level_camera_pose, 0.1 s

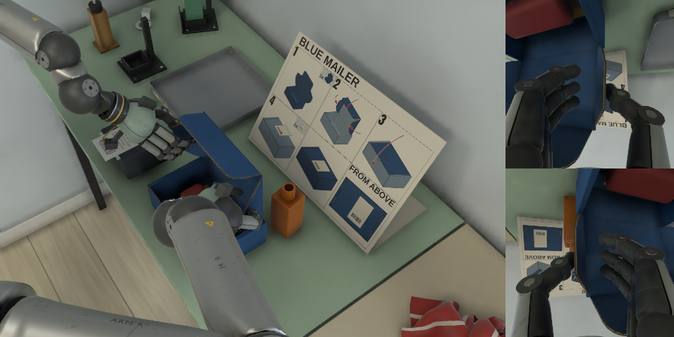R -25 859 576, 39 71 59, -84 0 55, 26, tips 0 -24 145, 23 20 147, 0 20 147, -23 20 147. L -156 862 757, 69 70 16, -21 -1 98, 27, tips 0 25 145, 23 -20 147, 0 -20 147, -23 -20 147. Base. Camera 1041, 0 79 62, 100 0 0
R494715394539571559416500555026t500500500i500500500m500500500r500500500 L461716439569570516479499598027t500500500i500500500m500500500r500500500 B500500500

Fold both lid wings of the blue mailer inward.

R491715395531570564410500544049t500485498i500512500m500512500r500512500 L461716436572569507490499600050t500515498i500488500m500488500r500488500
